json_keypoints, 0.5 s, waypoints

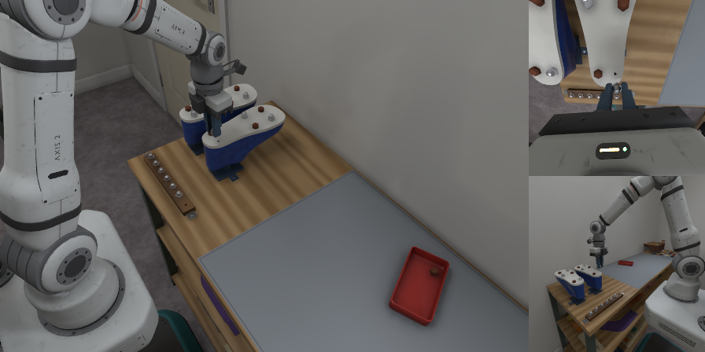R 478 194 188, 0 0 -100, 15 -99 0, 16. Base. Camera 148 -484 810, 40 55 -73, 82 -57 2
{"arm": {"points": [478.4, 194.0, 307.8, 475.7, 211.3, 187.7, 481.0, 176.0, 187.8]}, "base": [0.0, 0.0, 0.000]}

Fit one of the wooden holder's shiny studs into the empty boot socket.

{"arm": {"points": [489.6, 198.5, 305.0, 487.5, 207.7, 184.9, 492.0, 188.2, 185.0]}, "base": [0.2, 0.0, 0.000]}
